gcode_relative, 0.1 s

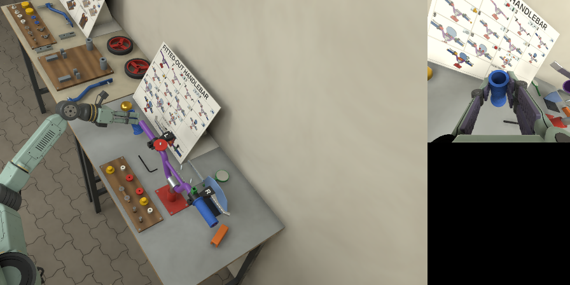R 777 467 133, 89 -20 -40, 2 -87 48, 30. Base. Camera 354 -441 1263, 44 45 -78, 82 -56 14

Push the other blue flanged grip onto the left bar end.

G91 G1 X-0.8 Y1.1 Z10.4 A-8.3 B-0.4 C-0.5 S0.0
